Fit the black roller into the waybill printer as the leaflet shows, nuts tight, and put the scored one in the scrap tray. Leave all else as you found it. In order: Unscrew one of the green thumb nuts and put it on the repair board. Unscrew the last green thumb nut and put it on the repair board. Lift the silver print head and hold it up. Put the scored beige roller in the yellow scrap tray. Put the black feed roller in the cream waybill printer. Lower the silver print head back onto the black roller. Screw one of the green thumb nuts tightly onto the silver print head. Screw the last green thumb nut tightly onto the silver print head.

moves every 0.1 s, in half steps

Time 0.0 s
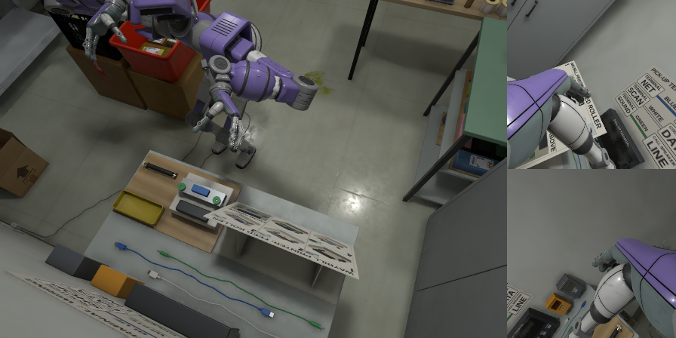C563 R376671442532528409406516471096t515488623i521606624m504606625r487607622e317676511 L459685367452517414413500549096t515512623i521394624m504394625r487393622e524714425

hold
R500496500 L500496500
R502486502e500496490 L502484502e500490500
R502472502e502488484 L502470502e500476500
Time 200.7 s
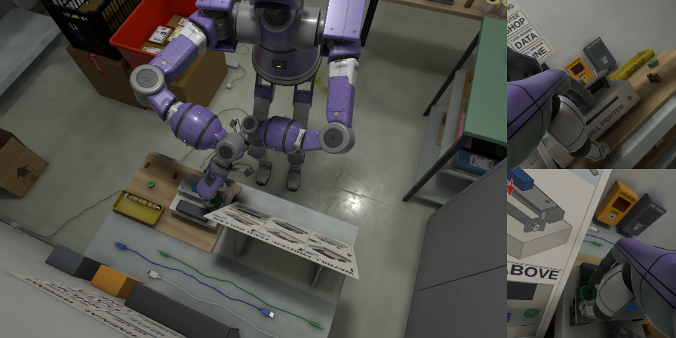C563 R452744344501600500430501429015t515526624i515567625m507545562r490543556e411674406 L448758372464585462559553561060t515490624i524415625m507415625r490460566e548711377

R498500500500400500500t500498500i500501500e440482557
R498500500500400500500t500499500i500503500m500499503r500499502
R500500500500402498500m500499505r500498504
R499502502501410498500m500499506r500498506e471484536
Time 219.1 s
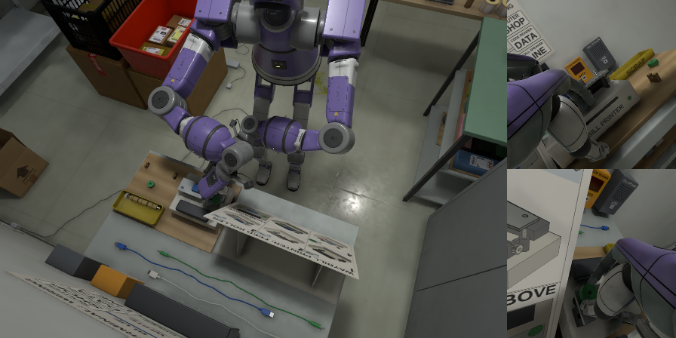C563 R452744344500600500407501463013t512527624i516566626m506545563r490543555e420697404 L448758372464585462559553561060t515490624i524415625m506416625r490460566e548711377

R500500500500498500500t500499500i500502500
R500494500500492500500t500498500i500502500
R500488500498484500500t501494500i500505500m500499502r500499502
R500480500499474502500t502495500i500505500m500499505r500499505
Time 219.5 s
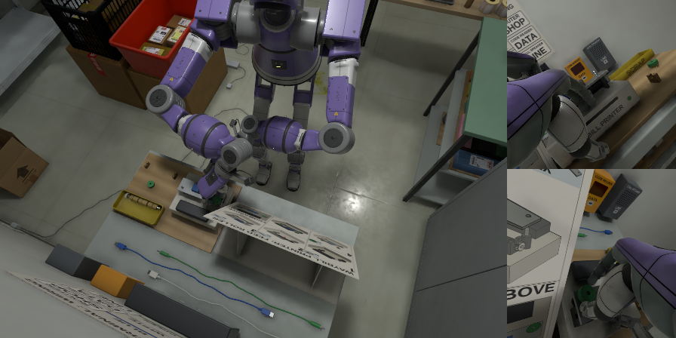C563 R452743345500600500411500455019t513524624i516570626m506544564r490542556e418696405 L448758372464585462559553561060t515490624i524415625m506416625r490460566e548711377

R500474500497470507500i499504500m500498507r500499506 Lm500502500
R502472501491474514500m500499507r500499505e482476504
R501476504485480522500m500500506r500499505
R494478508481478523500t501499501m500501504r500499504 Lm501501500
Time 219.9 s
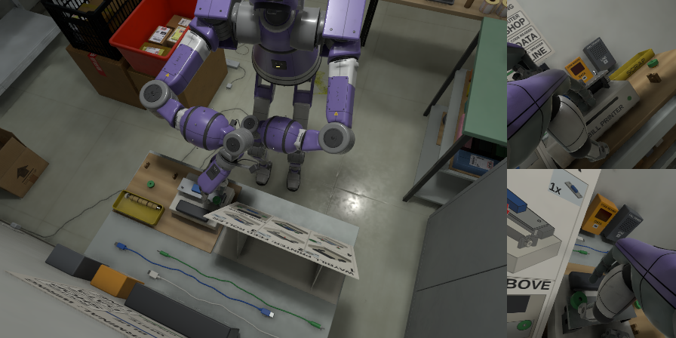C563 R452737345488599491421485440021t514522624i515573626m506543572r490541563e415692406 L448758372464585462559553561060t515490624i524415625m506416625r490460566e548711377

R478482513482476521500m500500502r500499504
R460492524487472513500m500500502
R444498532490466509500
R434502534491464504500e419480591
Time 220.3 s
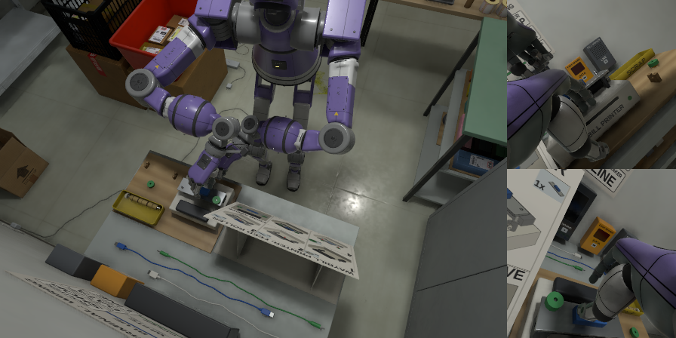C563 R442735349483596477439472426022t515521625i515573626m506543574r490540566e403689416 L448758372464585462559553561060t515490624i524415625m507416625r490460566e548711377

R434504534491464504500e423478600
R435502536493464504500e432478611
R437502536493464504500e441480617
R434502534490464502500e450474625
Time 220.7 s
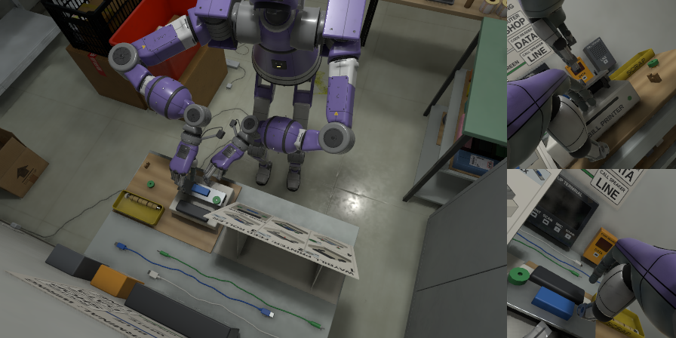C563 R428735356488594467462465414022t515521625i515573626m506543574r490540566e388685439 L448758372464585462559553561060t515490624i524415625m507415625r490460566e548710377

R434504534492464502500
R432502535493464504500
R432504535493464504500
R433508530495462503500 Lm499501500
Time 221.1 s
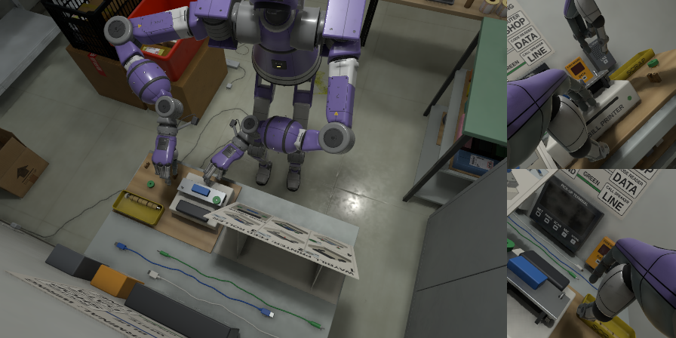C563 R414736363495591460487460409022t515521625i515573626m506543574r490540566e382680464 L448758372464585462559553561060t515490624i524415625m507416625r490460566e548711377

R439514527499464502500
R449520518504468501500
R458524512511472502500
R466524506511476502500
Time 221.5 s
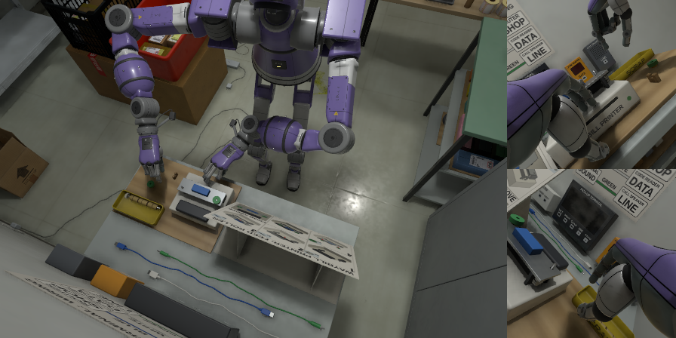C563 R404741367502593464509464407022t515521625i515573626m506543574r490540566e382677474 L448758372464585462559553561060t515490624i524415625m506415625r490460566e548711377

R474518502507480503500
R478516501507484503500 Lm500502500
R480516501509486502500
R480516501509486502500
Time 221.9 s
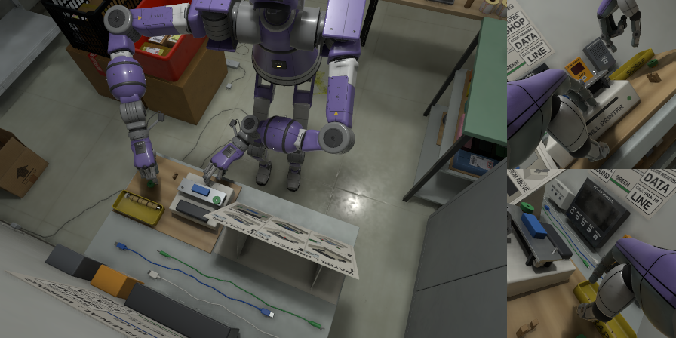C563 R399744368505595469521469407022t515521625i515573626m506543574r490540566e382676472 L448758372464585462559553561060t515490624i524415625m506415625r490460566e548711377

R478518503509484502500
R474522504511480504500 Lm501502500
R474524502511478504500
R470526503513476503500
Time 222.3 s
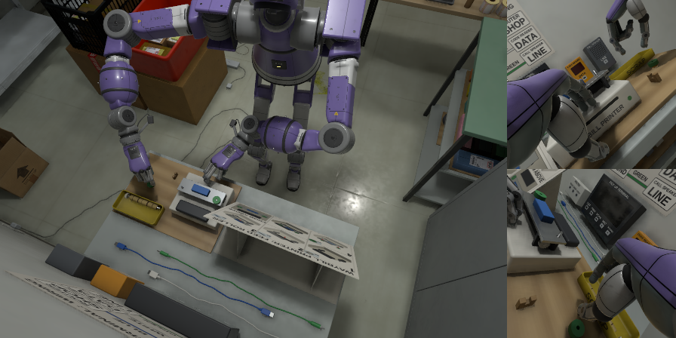C563 R394749369506597478535477409022t515521625i515573626m506543574r490540566e382677468 L448758372464585462559553561060t515490624i524415625m507416625r490460566e548711377

R464532504515472503500
R466530504513472503500
R472524503511478504500
R482516502507488503500 Lm499501500
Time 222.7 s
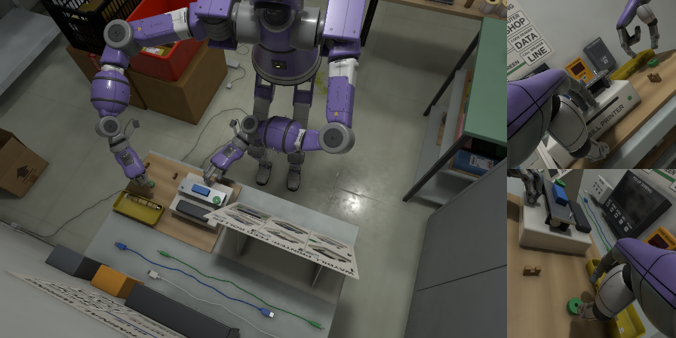C563 R387755370507599488551486415022t515521625i515573626m506543574r490540566e382680460 L448758372464585462559553561060t515490624i524415625m507416625r490460566e548711377

hold
R500502500500498500500
hold
hold
Lm500502500
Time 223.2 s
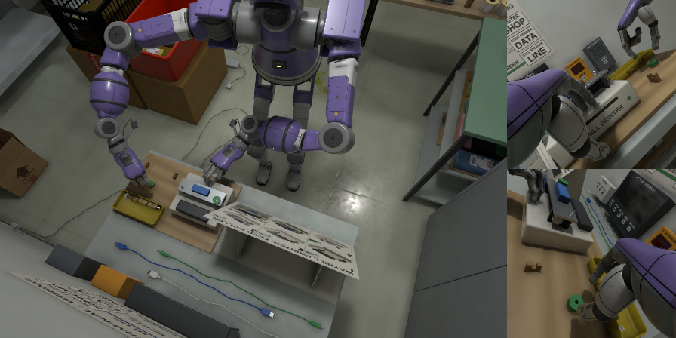C563 R387756370507599488552486416022t515521625i515573626m506543574r490540566e383681459 L448758372464585462559553561060t515490624i524415625m506415625r490460566e548711377

R500504500505500503500
R500510500510500506500
R502520500514500509500
R502530500517500510500
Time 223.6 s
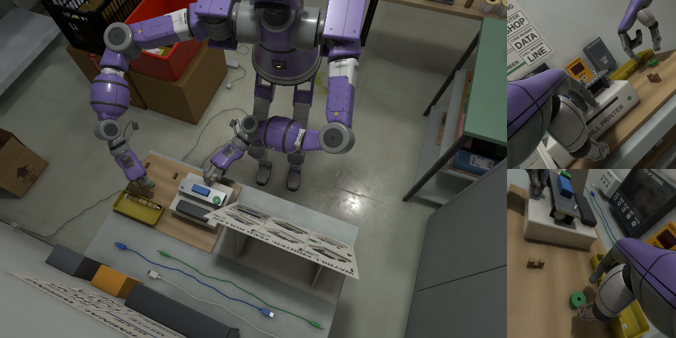C563 R387758370504600495552494415022t515521625i515573626m506543574r490540566e383680457 L448758372464585462559553561060t515490624i524415625m506416625r490460566e548711377

R502534500512500507500
R502534501
R500526502
hold
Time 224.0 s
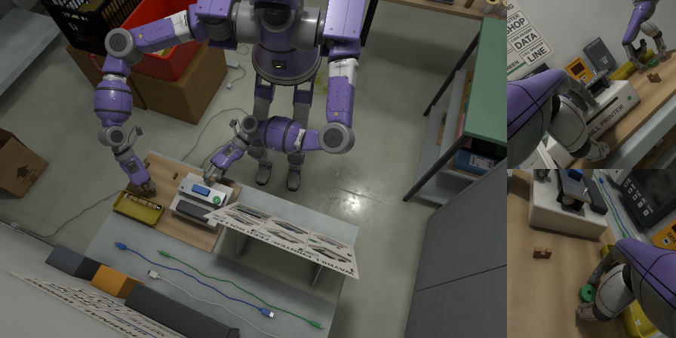C563 R387765370500600500552500415022t515521625i515573626m506543574r490540566e384682453 L448758372464585462559553561060t515490624i524415625m506416625r490460566e548711377

hold
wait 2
Rt500504500i500497500
Rt500506500i500494500
Rt500506500
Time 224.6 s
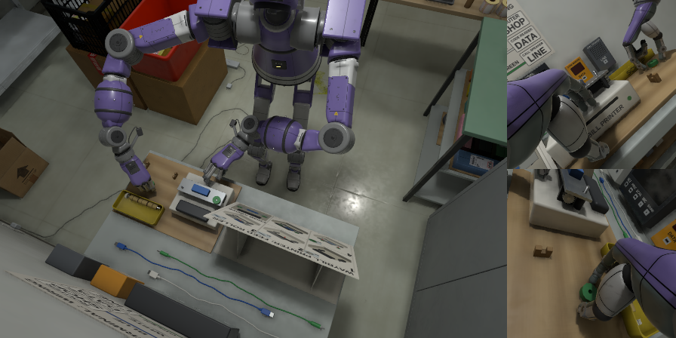C563 R387765370500600500553500415018t515524625i515570626m506543574r490540566e384682453 L448758372464585462559553561060t515490624i524415625m506416625r490460566e548711377

Rt500506500i500494500
Rt500505500i500494500
Rt500505500i500494500
Rt500504499i500496499
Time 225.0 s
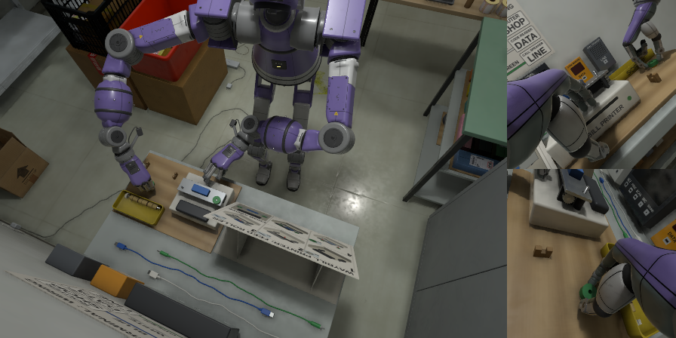C563 R387765370500600500553500415012t515528625i515566626m507543574r490540566e384682453 L448758372464585462559553561060t515490624i524415625m506416625r490460566e548711377

Rt500508497i501492497m500500498r500500498 Lm500502500
Rt501512496i502488496m500500497r500500497
hold
Rt501513497m500500497r500500497
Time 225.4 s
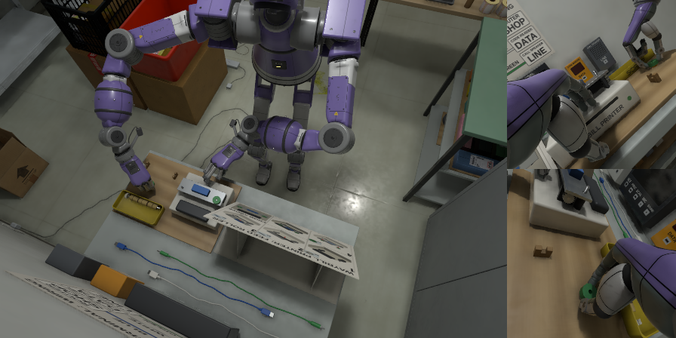C563 R387765370500600500553500415011t515529624i515565625m507543572r490540563e384682453 L448758372464585462559553561060t515490624i524415625m506416625r490460566e548711377

Rt501512497m500500497r500500497
Ri502488497m500500497
Rm500500497r500501497
hold
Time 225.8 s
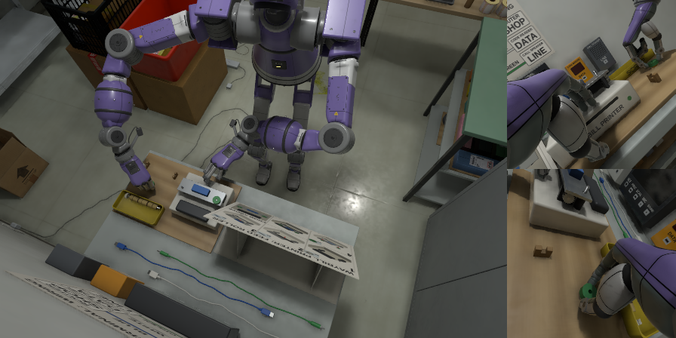C563 R387765370500600500553500415011t515529624i516565626m507544568r490541560e384682453 L448758372464585462559553561060t515490624i524415625m506416625r490460566e548711377

R501496498500492500500m500500497r500501497e501492487
R501492498500482502500e502492483
R500486498500472502500m500500497r500501498e503502485
R500484502502468500500e504504481
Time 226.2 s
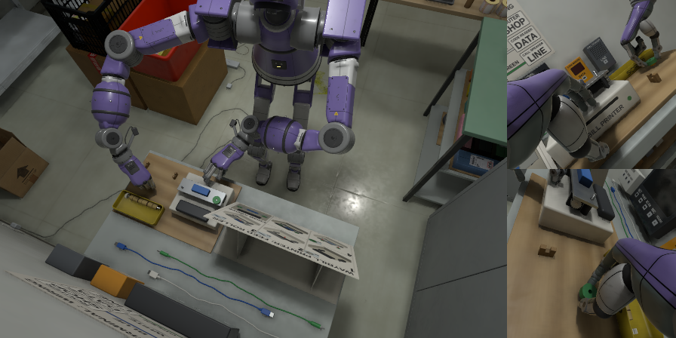C563 R387763370499600500565501424011t515529624i516565626m507544565r490542557e384682451 L448758372464585462559553561060t515490624i524415625m506415625r490460566e548711377

R500472500500464500500e504500481
R500458498500462500500m500501498r500501499e504496483
R499454502502462500500e505492478
R500452500500464500500e504486474
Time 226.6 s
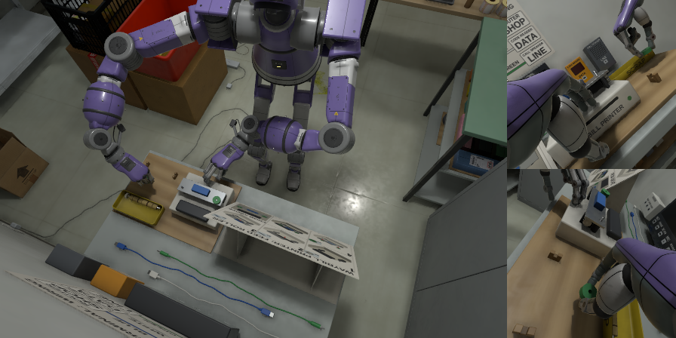C563 R387754370500600500584500445011t515529624i516565626m507545563r490543556e385681447 L448758372464585462559553561059t515490624i524415625m506416625r490460566e548711377

R505454495500462500500
R513460495502462500500
R528464489502464500500 Lm501501500
R539470484500464500500
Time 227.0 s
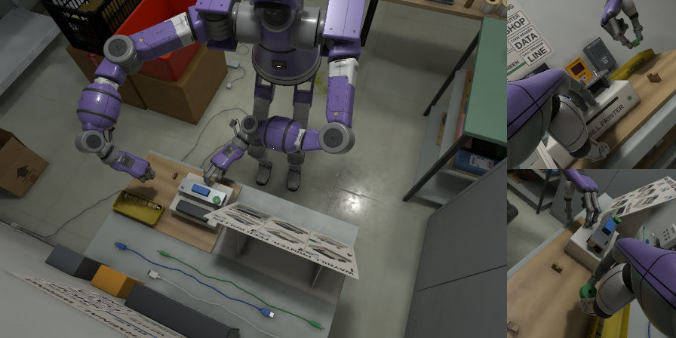C563 R391745369500600500595500470011t515529624i516565626m507545563r490543556e387679441 L448758372464585462559553561060t515490624i524415625m506416625r490460566e548711377

R547474483500462500500
R551474480502462500500 Lm500501500
R551474480502464500500
R553476479500462500500
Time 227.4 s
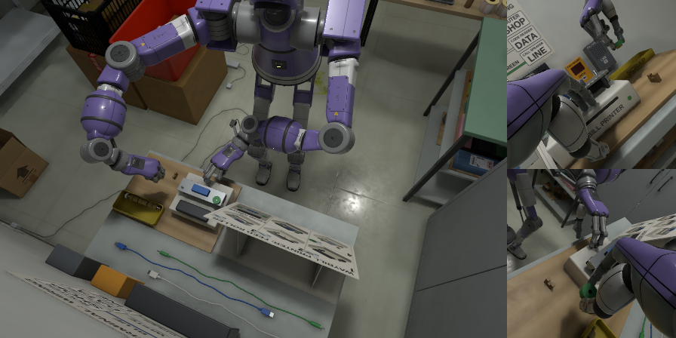C563 R402740365500600500600500498011t515529624i516565626m507545563r490543556e390677432 L448758372464585462559553561060t515490624i524415625m507416625r490460566e548711377

R551480482500462500500e522486456
R551484482500464500500
R555490481500462500500
R555496479502462500500
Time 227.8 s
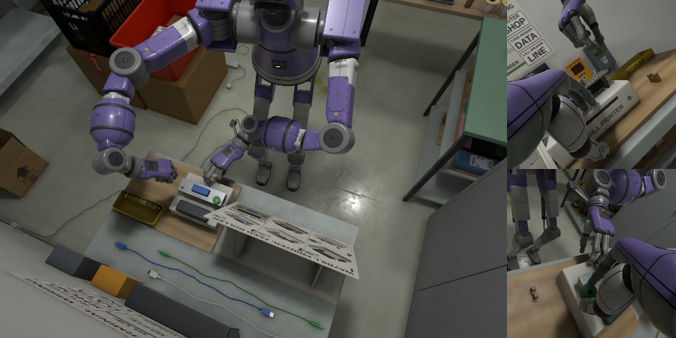C563 R414737361500600500596500527011t515529624i516565626m507545563r490543556e395675423 L448758372464585462559553561060t515490624i524415625m507416625r490460566e548711377

R555502479502462500500
R549506482500464500500
R531512491500464500500
R512516497500464500500
